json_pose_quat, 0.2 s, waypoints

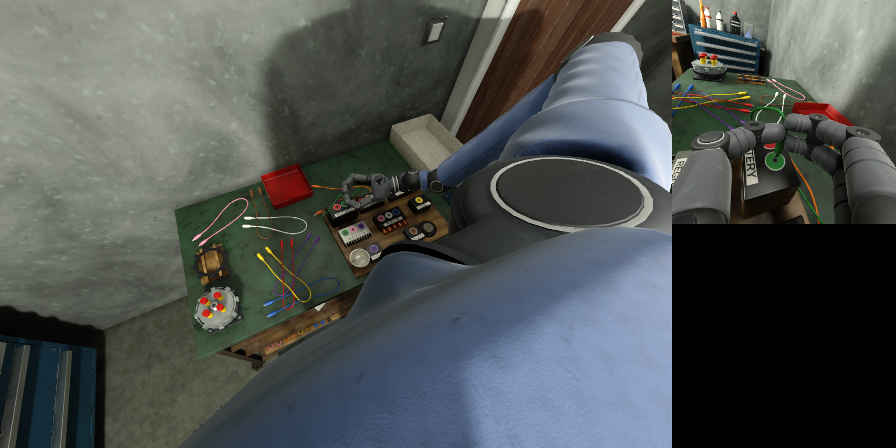R 561 -460 967, 57 78 -26, 82 -55 16, 0, tips 0 -10 160, 15 10 158, -15 11 162. Base. Head -39 58. Camera 107 -55 1743, 41 -33 -85, -63 -77 0
{"arm": {"position": [0.561, -0.460, 0.967], "rotation": [0.229, -0.675, -0.417, -0.564], "gripper": 0.000, "thumb": [0.000, -0.010, 0.160], "index": [0.015, 0.010, 0.158], "middle": [-0.015, 0.011, 0.162]}, "base": [0.000, 0.000, 0.000], "head": [-0.688, 1.012]}

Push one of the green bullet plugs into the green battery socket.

{"arm": {"position": [0.561, -0.460, 0.965], "rotation": [0.231, -0.675, -0.416, -0.564], "thumb": [0.000, -0.003, 0.155], "index": [0.015, 0.009, 0.159], "middle": [-0.015, 0.001, 0.158]}, "base": [0.000, 0.000, -0.001], "head": [-0.686, 1.012]}
